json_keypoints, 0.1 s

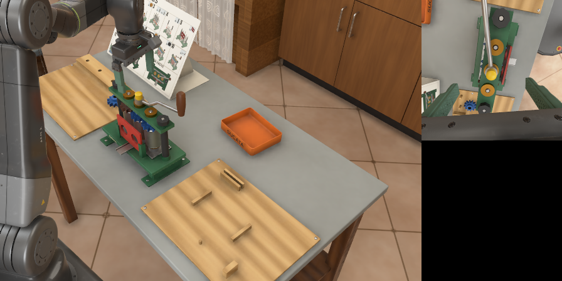R 561 207 273, 0 0 -100, -99 -14 0, 110. Base. Camera -76 -620 994, 55 48 -68, 66 -75 1
{"arm": {"points": [561.2, 206.6, 393.1, 625.4, 215.9, 273.1, 496.8, 197.3, 273.1]}, "base": [0.0, 0.0, 0.000]}

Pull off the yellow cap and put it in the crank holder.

{"arm": {"points": [561.1, 206.9, 389.7, 625.4, 216.1, 269.7, 496.7, 197.5, 269.8]}, "base": [-0.1, -0.1, 0.000]}
